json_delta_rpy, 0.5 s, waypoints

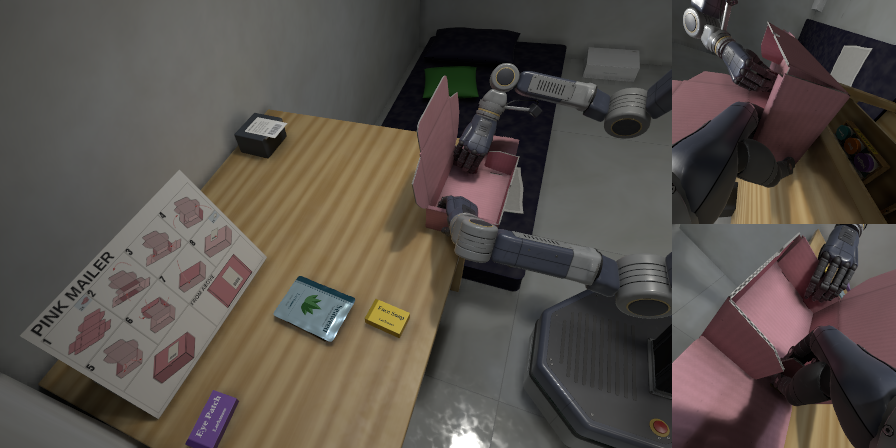R 561 -144 800, 23 2 -97, 4 100 3, 0, tips 20 43 122, 21 55 127, 5 51 124, -12 48 120, -27 47 109. L 569 89 810, 48 -21 -85, 11 98 -18, 20, tips 13 -35 123, 22 -72 125, 3 -68 125, -13 -68 122, -28 -68 109. Base. Camera 474 750 1613, 34 -56 -76, -91 -38 -14

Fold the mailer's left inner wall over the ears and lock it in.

{"right": {"position": {"x": -0.5, "y": -5.9, "z": -19.3}, "rotation": {"roll": -1.0, "pitch": 0.4, "yaw": 0.1}, "thumb": {"thumb_x": 0.7, "thumb_y": 31.3, "thumb_z": -18.2}, "index": {"index_x": -1.8, "index_y": -25.2, "index_z": -12.1}, "middle": {"middle_x": -0.4, "middle_y": -9.6, "middle_z": -5.6}, "ring": {"ring_x": 0.6, "ring_y": -3.2, "ring_z": -1.4}, "little": {"little_x": 0.0, "little_y": 0.2, "little_z": -0.1}}, "left": {"position": {"x": 1.7, "y": -0.1, "z": -1.0}, "rotation": {"roll": -0.2, "pitch": 0.0, "yaw": -0.2}, "grip": 0.11, "thumb": {"thumb_x": 0.1, "thumb_y": 0.1, "thumb_z": 0.0}, "index": {"index_x": -2.7, "index_y": 15.1, "index_z": -3.5}, "middle": {"middle_x": 0.0, "middle_y": 3.5, "middle_z": -1.0}, "ring": {"ring_x": 0.0, "ring_y": 0.8, "ring_z": -0.1}, "little": {"little_x": 0.1, "little_y": 0.1, "little_z": 0.0}}}
